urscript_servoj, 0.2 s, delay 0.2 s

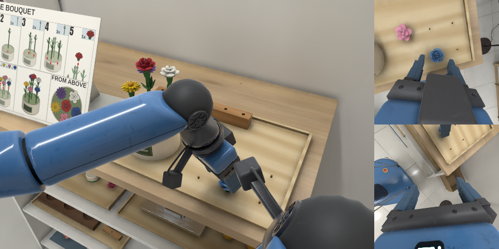R joints 8 -32 136 15 -79 104, 331 -196 985, 44 19 -88, 84 -42 34, 94. L joints -35 8 89 -5 -74 13, 490 -53 909, 36 -15 -92, -39 -92 0, 59. Torso joints 804. Base. Camera 90 -211 1375, 67 40 -62, 51 -86 -1
servoj([0.1472, -0.5672, 2.3737, 0.2597, -1.3730, 1.8231]) # right
rq_move(0) # right
servoj([-0.6188, 0.1357, 1.5540, -0.0877, -1.2975, 0.2252]) # left
rq_move(95) # left
set_torso([0.804])
set_base([0.000, 0.000, 0.0000])

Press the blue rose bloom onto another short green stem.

servoj([-0.6142, 0.1569, 1.4687, -0.0870, -1.2332, 0.2260]) # left
rq_move(105) # left
set_base([0.000, 0.000, 0.0001])
